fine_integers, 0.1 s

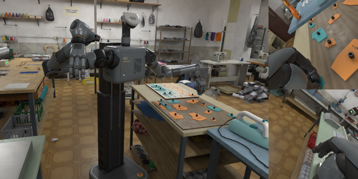R 332 -490 399, 0 0 -100, 82 -57 0, 96, tips 17 -13 122, 29 106 123, 6 107 125, -18 107 121. L 264 732 72, 0 0 -100, -98 18 0, 3, tips 17 -36 123, 24 -57 125, 6 -55 124, -13 -41 61. Base. Camera 1131 -904 583, -70 65 -28, 67 74 4
33167,-48990,39870,-27836,-14521,-12,9600,1685,-1270,12194,2906,10596,12349,560,10700,12461,-1797,10679,12108,26391,73205,7160,-20087,24132,-26,314,1697,-3632,12307,2439,-5693,12452,560,-5498,12420,-1327,-4063,6055,0,0,0

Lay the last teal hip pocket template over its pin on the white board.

33110,-49028,39873,-27834,-14522,-26,9600,1682,-1266,12195,2905,10593,12350,560,10697,12462,-1797,10676,12109,22545,70896,7894,-20542,23852,-60,0,1770,-4450,12027,2441,-5169,12265,560,-5158,12260,-1324,-4062,5884,0,1,4
